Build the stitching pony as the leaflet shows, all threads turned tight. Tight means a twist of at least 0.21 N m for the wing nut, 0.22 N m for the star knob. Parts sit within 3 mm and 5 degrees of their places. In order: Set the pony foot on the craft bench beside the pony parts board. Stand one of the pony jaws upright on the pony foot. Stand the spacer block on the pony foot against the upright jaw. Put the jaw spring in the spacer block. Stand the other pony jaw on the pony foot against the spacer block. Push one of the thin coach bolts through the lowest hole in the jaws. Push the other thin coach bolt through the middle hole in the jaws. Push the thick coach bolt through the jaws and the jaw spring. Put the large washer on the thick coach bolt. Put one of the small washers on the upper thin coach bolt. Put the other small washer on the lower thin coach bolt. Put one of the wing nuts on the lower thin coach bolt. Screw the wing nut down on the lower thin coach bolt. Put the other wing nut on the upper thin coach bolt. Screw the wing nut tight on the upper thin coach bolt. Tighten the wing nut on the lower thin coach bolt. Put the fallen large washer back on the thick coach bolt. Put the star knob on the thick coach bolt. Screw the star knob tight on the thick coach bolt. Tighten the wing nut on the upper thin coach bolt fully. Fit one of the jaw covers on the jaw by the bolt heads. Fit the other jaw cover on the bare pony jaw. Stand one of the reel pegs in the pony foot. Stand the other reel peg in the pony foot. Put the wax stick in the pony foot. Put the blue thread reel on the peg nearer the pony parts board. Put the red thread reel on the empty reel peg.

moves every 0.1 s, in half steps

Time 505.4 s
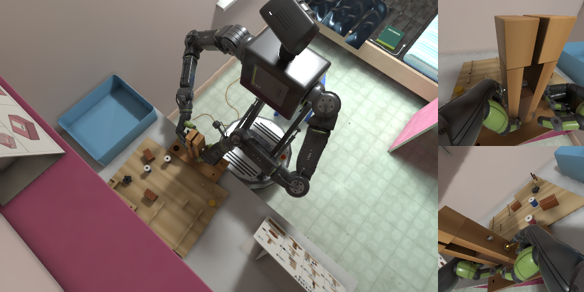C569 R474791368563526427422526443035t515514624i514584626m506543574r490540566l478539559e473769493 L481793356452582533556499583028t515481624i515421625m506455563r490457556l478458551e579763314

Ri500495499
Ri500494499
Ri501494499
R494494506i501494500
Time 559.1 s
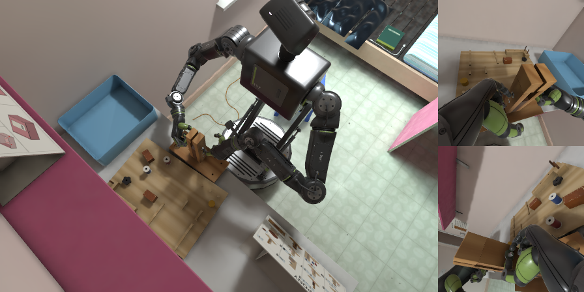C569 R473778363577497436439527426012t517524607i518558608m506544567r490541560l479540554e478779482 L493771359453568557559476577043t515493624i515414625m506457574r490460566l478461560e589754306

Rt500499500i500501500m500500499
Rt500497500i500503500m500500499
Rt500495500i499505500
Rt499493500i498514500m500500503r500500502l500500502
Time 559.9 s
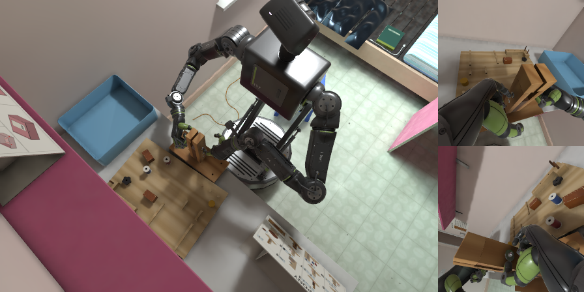C569 R473778362577497436439527426023t516521607i516573608m506544573r490539564l478540557e478779482 L493771359453568557559476577042t515493624i515414625m506457574r490460566l478461560e589754306

Rr500500502 L508502498494500503500
R490496510r500501502l500499501 L512502495493500505500i500499500
R474492522 L512502495493500505500
R467488528 L512502495493500505500
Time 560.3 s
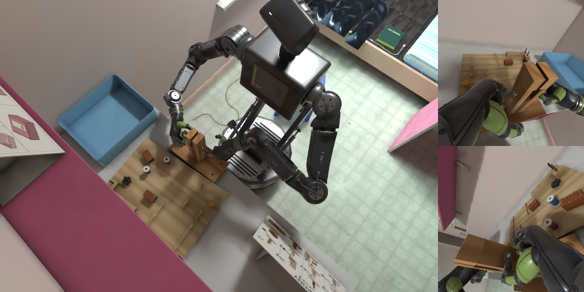C569 R470777365577497436439527426022t516521607i516573608m506543574r490540566l478540559e478779483 L494772358451569553559481578042t515493624i515414625m506457574r490460566l478461560e592754306

R468486526l501499501 L511502497493500505500
R479488518 L508500498495500504500
Re494492506
R502496501
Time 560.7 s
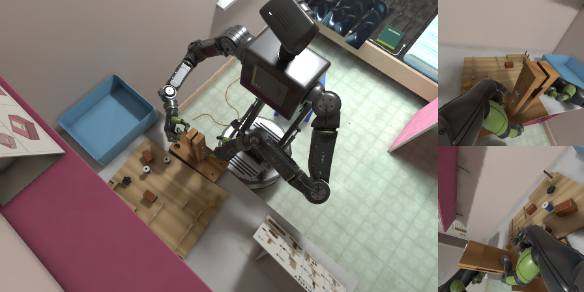C569 R465775369577497436439527426022t516521607i516573608m506543574r490541566l479539560e477777485 L495773357450570551560486579043t515493624i515414625m506457574r490460566l478461560e594755306

hold
hold
Rt501499502i500502503
Rt501493510i498510512
Rt502481516i498522516
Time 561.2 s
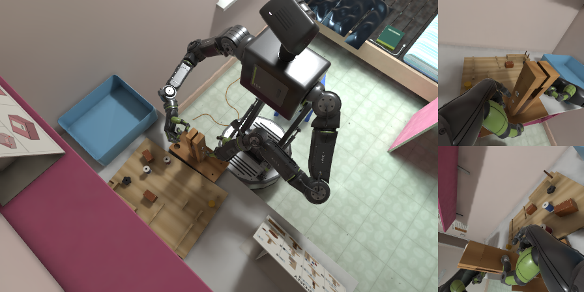C569 R465775369577497436439527426029t517518613i515580617m506543574r490541566l479539560e476777486 L495773357450570551560486579043t515493624i515414625m506457574r490460566l478461560e594755306

Rt498472514i499528511
R502498501t501474507i501518505
Rt499484501i501509500
Rt499493499i501503500
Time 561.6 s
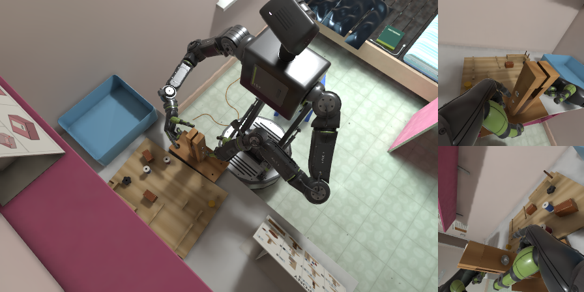C569 R465775369577497436439527426070t517489623i515604624m506543574r490541566l479539560e476777486 L495773357450570551560486579043t515493624i515414625m506457574r490460566l478461560e594755306

Ri500502499
Rt499503501i500498501
R498492504502500505500t499511501i500488501 L507490488494500499500
R493486510503500515500i500488500 L512476473488500498500
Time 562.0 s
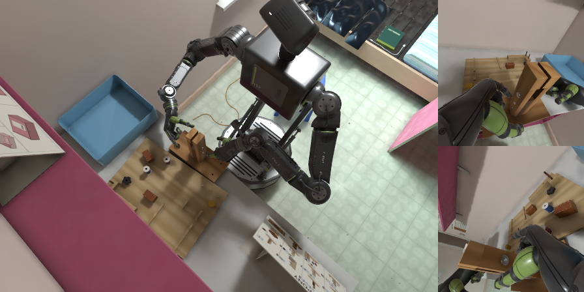C569 R464775369577499436438526426060t515495625i515596626m506543574r490541566l479539560e476776486 L496772355450572549560488579043t515493624i515414625m506457574r490460566l478461560e594754306

R486478517506500526500t500513500i500488500 L519460456480502498500
R480470524508500532500t500511500i500489500 L526450444474504497500e529442475
R476464528507500533500t500513500i500494500 L527448442471506495500e532436474
R474462531509500534500t500507500i500495500 L524450447473508495500
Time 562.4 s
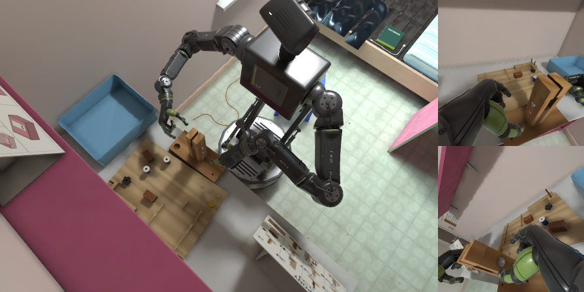C569 R459769374574521436433515427040t515509624i515584625m506543574r490541567l479539560e471767491 L501762343453581536562501578043t515493624i515414625m506457574r490460566l478461560e599743301

R470460534509500534500t500505500i500496500 L517456457477506497500
R468456535510500533500t500504500i500496500 L510466469481504497500
R467456537510498533500t500502500r500500499 L507480483489504499500
R467456537507498533500t500499500 L504492493496502500500
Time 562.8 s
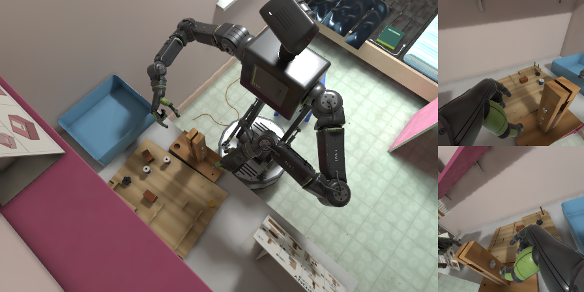C569 R451761382567543439431503427034t515513624i515580625m506543574r490541566l479539560e466755497 L503756337456585528565509575043t515493624i515414625m506457574r490460566l478461560e602736299

R469460536507500533500t500501500i500497500 L503498499
R473462533509500534500t499500500i499500500
R478464529509500534500t500503500i500497500
R480466525510500533500t500502500i500501500
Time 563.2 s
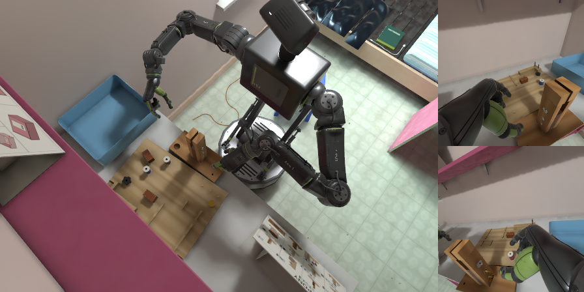C569 R444755389553562442432491427032t515514624i515578625m506543574r490541566l479539560e465747502 L503756337456585528565509575043t515493624i515414625m506457574r490460566l478461560e602736299

R485474519507500529500t500501500
R491480513506498523500
R496488507
R501494503502500505500
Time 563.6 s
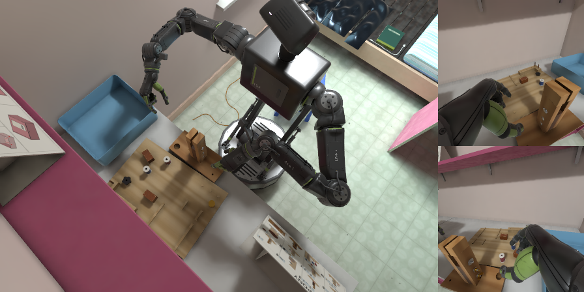C569 R442752392545571445434484426032t515514624i515579625m506543574r490541566l479539560e465745503 L503756337456585528565509575043t515493624i515414625m506457574r490460566l478461560e602736299

hold
R503498499500500500500
hold
hold
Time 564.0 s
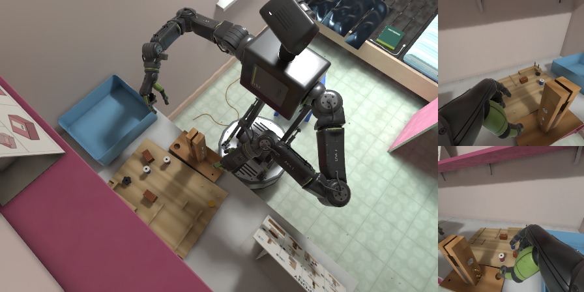C569 R441752392544571445434484426032t515514624i515579625m506543574r490541566l479539560e465744503 L503756337456585528565509575043t515493624i515414625m506457574r490460566l478461560e602736299

B500500507
B499500523
B499501540
B499501552
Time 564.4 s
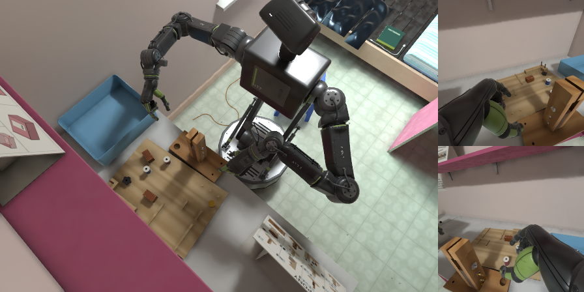C569 R445752382549571449441484421032t515514624i515579625m506543574r490541566l479539560e460744496 L510756332454585524559509581043t515493624i515414625m506457574r490460566l478461560e610736302

B499501555
B499501550
B499500536
B499500517
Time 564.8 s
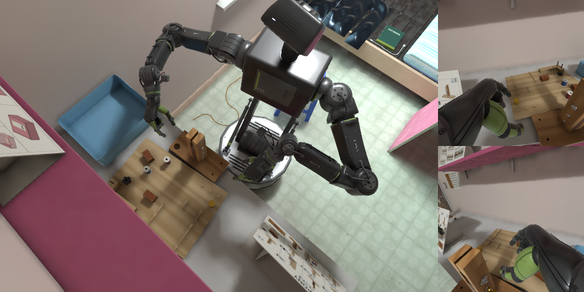C569 R452752366555571456452484414032t515514624i515579625m506543574r490541566l479539560e451744480 L523756325451585518548509588043t515493624i515414625m506457574r490460566l478461560e627736309

R502498504
hold
hold
hold
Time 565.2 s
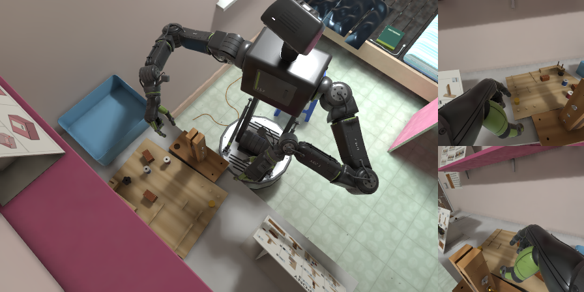C569 R452752366555571456452484414032t515514624i515579625m506543574r490541566l479539560e451745479 L523756325451585518548509588043t515493624i515414625m506457574r490460566l478461560e628736310

R488520495503496508500
R474540491507494519500
R462546483509492523500
R457546479509490523500
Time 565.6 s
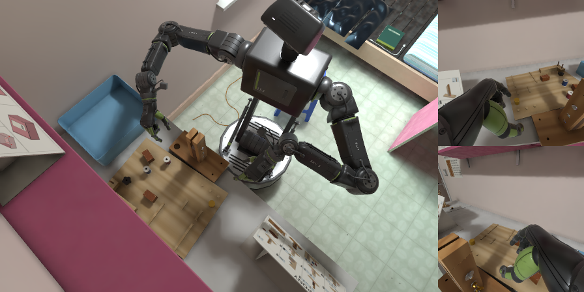C569 R444761364547580463458483411032t515514624i515579625m506543574r490541566l479539560e448740477 L523756325451585518548509588043t515493624i515414625m506457574r490460566l478461560e628736310

R453542478509492523500e478476468
R453536475507494522500e487526457
R458530472507494522500e492550448
R456530468509492521500
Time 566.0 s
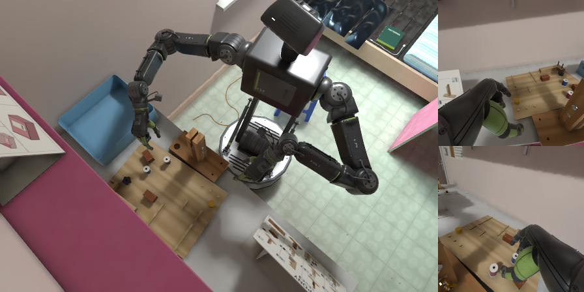C569 R434769359535589471467483407032t515514624i515579625m506543574r490541566l479539560e445742468 L523756325451585518548509588043t515493624i515414625m506457574r490460566l478461560e628736310

R443532459510492525500
R434538448511490530500
R433538443514488533500
R436536440514488533500
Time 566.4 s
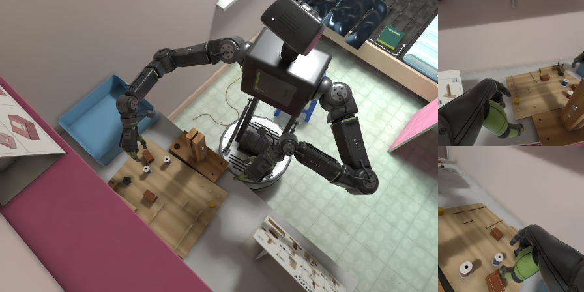C569 R418779348518597482479486403032t515514624i515579625m506543574r490541566l479539560e443751450 L523756325451585518548509588043t515493624i515414625m506457574r490460566l478461560e628736310

R439536439514490533500
R443538443512490532500
R448542444511490533500
R453546447513490534500
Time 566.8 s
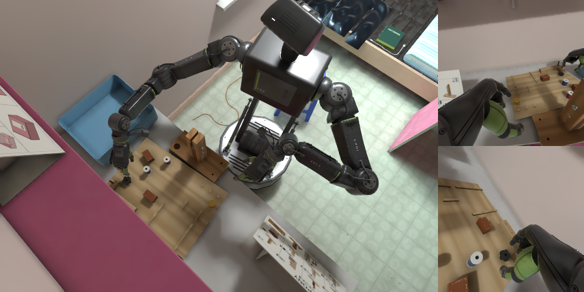C569 R405788336496600493490492401032t515514624i515579625m506543574r490541566l479539560e443752430 L523756325451585518548509588043t515493624i515414625m506457574r490460566l478461560e628736310

R464550450513490534500
R474550457512490532500
R483544467510492525500
R491532479506494518500
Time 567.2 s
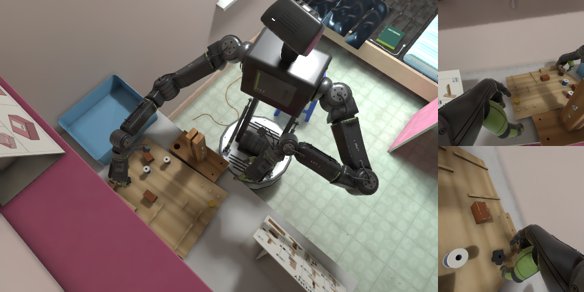C569 R398798327477597501498500400032t515514624i515579625m506543574r490541566l479539560e447752415 L523756325451585518548509588043t515493624i515414625m506457574r490460566l478461560e628736310

R498516493502498510500
hold
R502498501499500502500
hold
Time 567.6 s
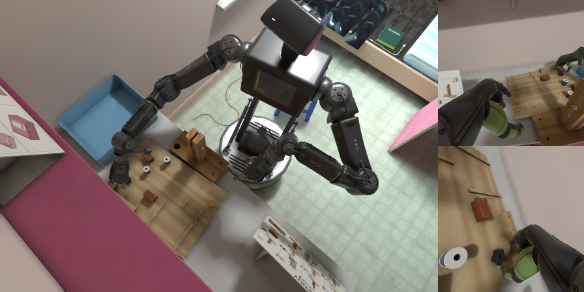C569 R398800327474596501498501400032t515514624i515579625m506543574r490541566l479539560e448752414 L523756325451585518548509587043t515493624i515414625m506457574r490460566l478461560e628736310

hold
R503512503
R502526504
R502528504
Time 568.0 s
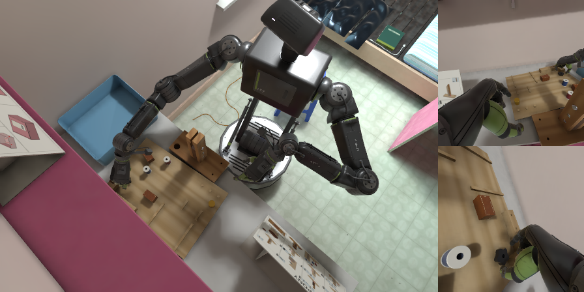C569 R398804327474597501498501400032t515514624i515579625m506543574r490541566l479539560e448753414 L523756325451585518548509587043t515493624i515414625m506457574r490460566l478461560e628736310

R502524504
R500520503
R502516501
R503508503
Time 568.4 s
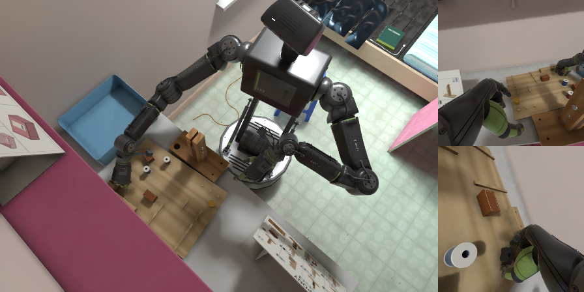C569 R398809327474597501498501400032t515514624i515579625m506543574r490541566l479539560e449755413 L523756325451585518548509588043t515493624i515414625m506457574r490460566l478461560e628736310

R503502503499500502500
R502498501
hold
Rt500505500i500495500
hold
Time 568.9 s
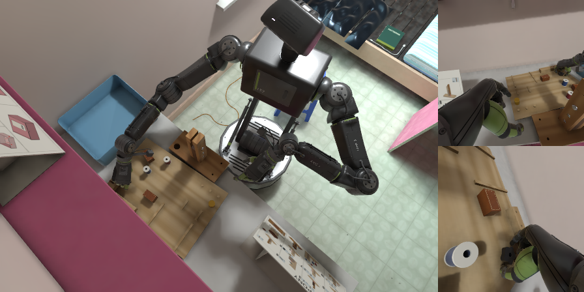C569 R397809328473596501498500400031t515515624i515578625m506543574r490541566l479539560e449755414 L523756325451585518548509587043t515493624i515414625m506457574r490460566l478461560e628736310

Ri500495500
Rt500504500i500495500
Rt500504500i500495500
Rt500504500i500495500
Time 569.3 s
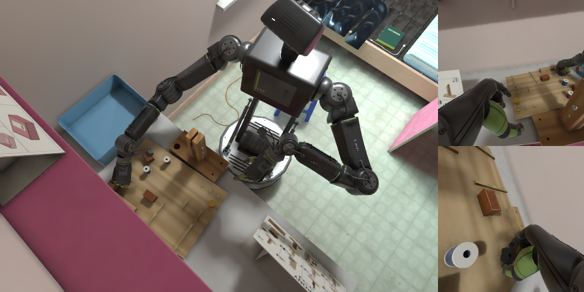C569 R397809327473596501498500400023t515520624i515572626m506543574r490541566l479539560e449755414 L523756325451585518548509588043t515493624i515414625m506457574r490460566l478461560e628736310

Rt500504500i500495500
Rt500503499i500496499
Rt501508498i501492498m500500498r500500498l500501498
Rt501513497i502487496m500500497r500500497l501500497
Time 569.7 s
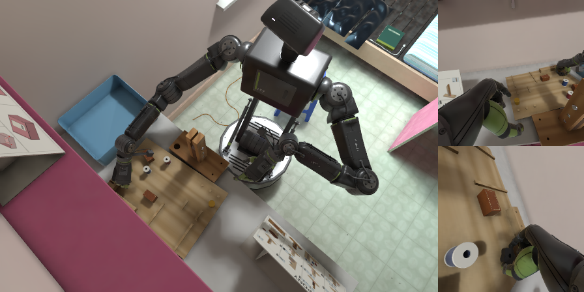C569 R398809327473596501498500400021t515521624i515570625m506543574r490541565l479539559e449755414 L523756325451585518548509587043t515493624i515414625m506457574r490460566l478461560e628736310

R502494501m500500497
R502486501t500513497m500500497r500500497l501500497
R502476501m500500497r500500497
R503466503m500500497l500500498
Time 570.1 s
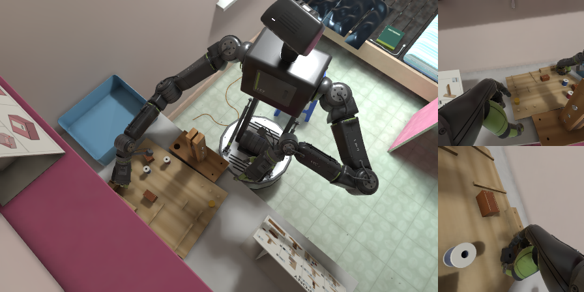C569 R397807327473596501498500400019t515522624i516569625m507544570r490540562l479539555e449755414 L523756325451585518548509587043t515493624i515414625m506457574r490460566l478461560e628736310

R505456504t501513498m500500497r500500497l500500498
R510438506497502497500
R521426513493504496500m500500497r500501497l500501498
R533422523490504497500
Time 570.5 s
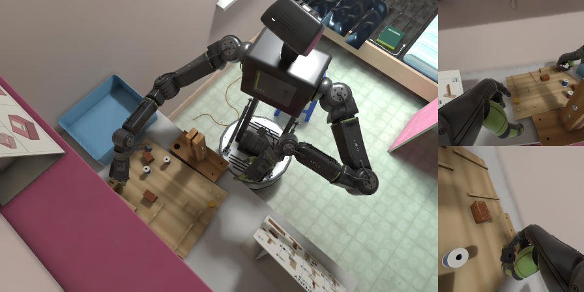C569 R400795328475597498497497400019t515522624i516569625m507544567r490540559l479539553e446753419 L523756325451585518548509587043t515493624i515414625m506457574r490460566l478461560e628736310

R545426531487504494500m500500497r500501498l500501498
R551428533488504492500e484490562
R551432533488504492500
R540444527490504494500m500501499r499501499l500501499
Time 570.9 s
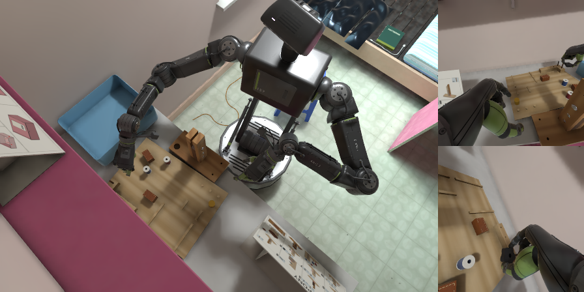C569 R410779335478597490494488401019t515522624i516569625m507544564r490541557l479540551e443751433 L523756325451585518548509587043t515493624i515414625m506457574r490460566l478461560e628736310

R530458520491504495500
R518478510495502496500
hold
hold
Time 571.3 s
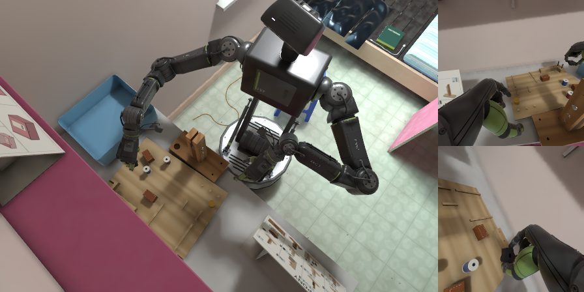C569 R414774337480597486492484402020t515522624i516569625m507545563r490542556l478541551e442750437 L523756325451585518548509587043t515493624i515414625m506457574r490460566l478461560e628736310

hold
R502496501 B499500499
B495500489
B487500472
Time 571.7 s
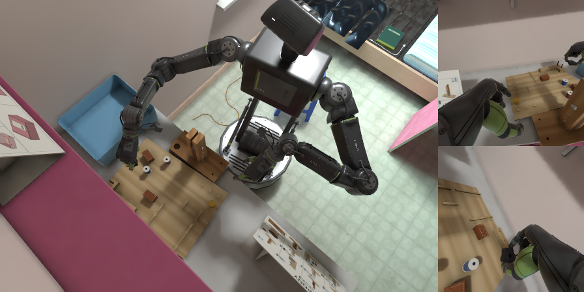C569 R413774339480597487491485402020t515522624i516569625m507545563r490542556l478541551e443750439 L522756326451585519549509587043t515493624i515414625m506457574r490460566l478461560e627736310

B480501455
B475501446
B474501445
B478501453
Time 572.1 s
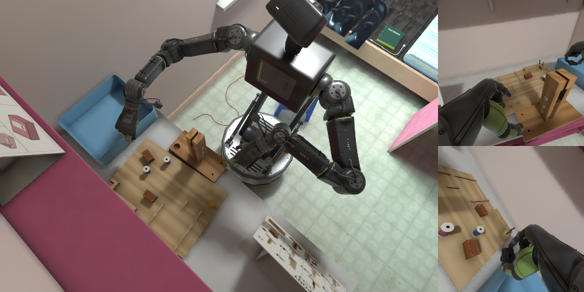C569 R408774372478597490476484404020t515522624i516569625m507545563r490542556l478541551e452750466 L514756343454585525561509579043t515493624i515414625m506457574r490460566l478461560e616736310

B485501468
hold
hold
hold
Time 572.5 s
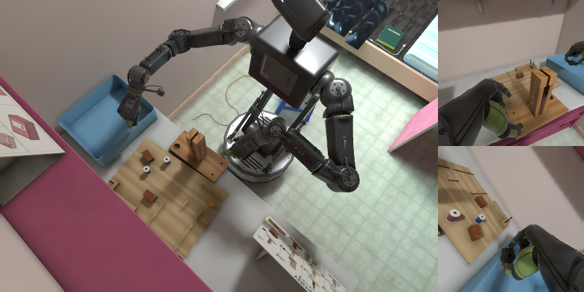C569 R408774384478597491471484406020t515522624i516569625m507545563r490542556l478541551e457750475 L512756349456585528565509575043t515493624i515414625m506457574r490460566l478461560e612736311

hold
hold
hold
Rt502513497r500501499
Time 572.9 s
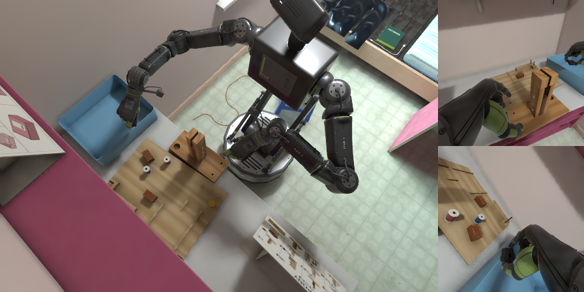C569 R407774384478597491471484406020t515522624i516569625m507545563r490542556l478541551e457750475 L512756349456585528565509575043t515493624i515414625m506457574r490460566l478461560e611736311

hold
hold
hold
R509496500496502491500t500508499i500492499 L483516502503498499500
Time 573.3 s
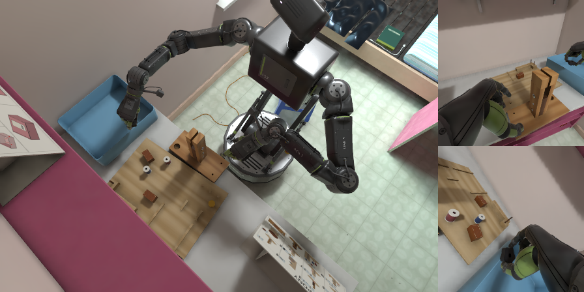C569 R407774383478597491471485406020t516523624i516570625m507545563r490543556l478541551e457750475 L512756349456585528565509575043t515493624i515414625m506457574r490460566l478461560e611736311

R517496498493504480500t500505499i500495499r500500501l500500501 L462536507506496501500
R524500497493506471500m500500501r500500502 L443552508508496502500
R531500494492506468500m500500502l501500502 L434560508509496500500
R535498494489506465500 L430564508509496500500
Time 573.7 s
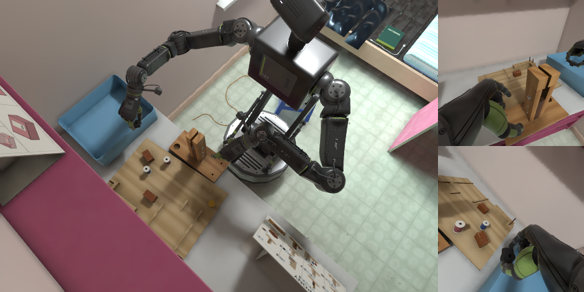C569 R413774382496599486464485408021t516522624i515570625m507545564r490543557l478541552e457751474 L500767350456584532563504577043t515493624i515414625m506457574r490460566l478461560e602744313

R540500492489506465500 L434562508506494501500e446536521
R547500493489508465500 L447552506506494501500
R550500491488508467500 L463536505506496501500
R552500492489506465500 L480518503
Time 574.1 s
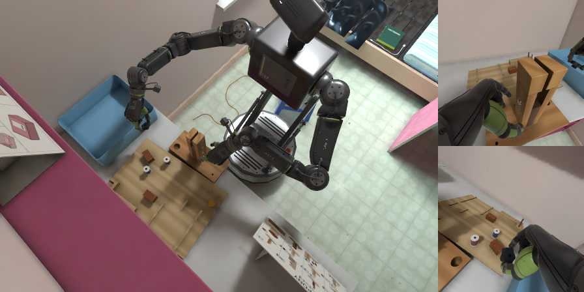C569 R422775380521595477455488411021t516522624i515570625m507545565r490543558l479541553e458754475 L488778352455582535561500580043t515493624i515414625m506457574r490460566l478461560e592751318

R553500490489506465500m500500501r500499501l500499501
R554502488489506465500 L503498499
R556504489490506468500
R556504489491506466500
